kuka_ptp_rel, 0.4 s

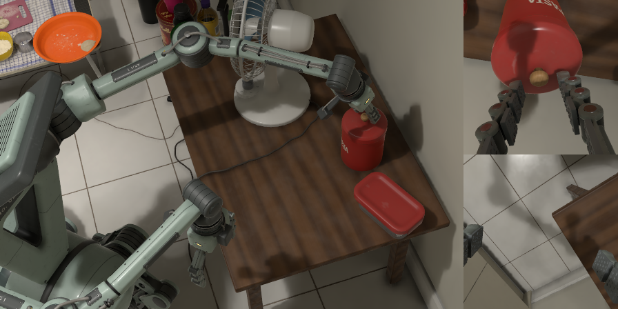R joints 100 3 -81 73 -83 102 -108, 547 95 192, 0 0 -100, 0 100 0, 116. L joints 112 48 -117 48 85 -83 69, 677 602 180, 13 38 -91, -95 31 0, 40. Torso joints 46. Camera 1045 -505 1652, -33 48 -81, 88 47 -8

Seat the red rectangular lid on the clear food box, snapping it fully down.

R: PTP_REL {A1 -0.07, A2 -0.18, A3 -0.08, A4 -0.33, A5 -0.03, A6 0.01, A7 -0.16}
L: PTP_REL {A1 -2.06, A2 0.64, A3 0.35, A4 0.88, A5 -0.39, A6 1.72, A7 1.05}
